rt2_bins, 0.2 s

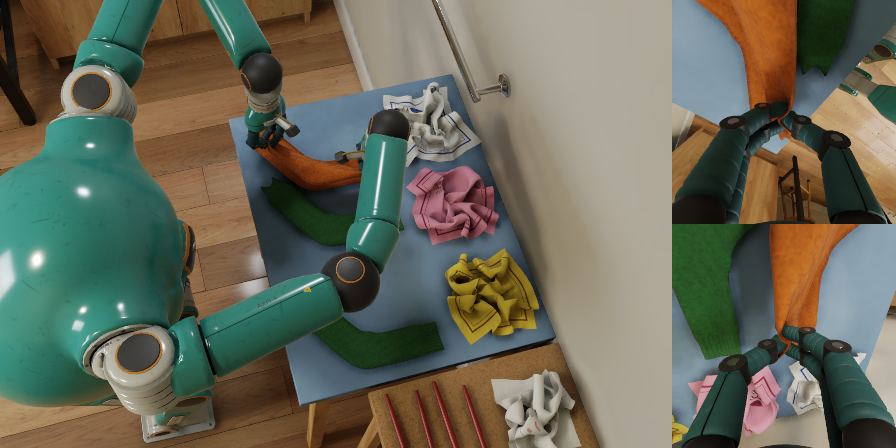R 549 131 835, 0 20 -98, -1 98 20, 0, tips 0 -5 146, 12 5 146, -12 7 147. L 364 244 836, 0 0 -100, -85 -52 0, 0, tips 0 6 146, 12 -4 147, -12 -5 147. Base. Camera 228 -532 2180, 15 38 -91, 96 -27 5

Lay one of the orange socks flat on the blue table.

0 128 139 119 131 128 128 255 128 128 128 128 128 128 128 128 128 129 138 119 128 128 128 255 128 128 128 128 128 128 128 128 128 128 128 128
